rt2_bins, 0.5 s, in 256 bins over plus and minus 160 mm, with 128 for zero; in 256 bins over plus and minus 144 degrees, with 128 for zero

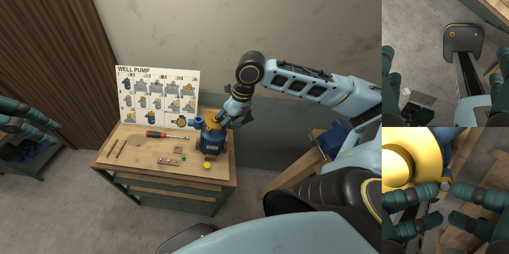R 375 -312 1006, 0 0 -100, -11 -99 0, 10, tips 19 -13 109, 19 13 109, -19 11 108, -19 -10 108. L 362 196 1205, 0 0 -100, 0 -100 0, 112, tips 19 66 131, 19 -66 131, -19 -66 131, -19 66 131. Base. Head -24 49. Camera 124 -33 1392, 60 -27 -75, -41 -91 0

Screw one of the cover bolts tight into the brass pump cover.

0 136 117 128 128 128 177 227 128 128 128 128 128 128 128 128 128 128 127 129 128 128 128 128 128 128 0 128 128 128 128 128 128 128 128 128 128 128 128 128 128 128 128 128
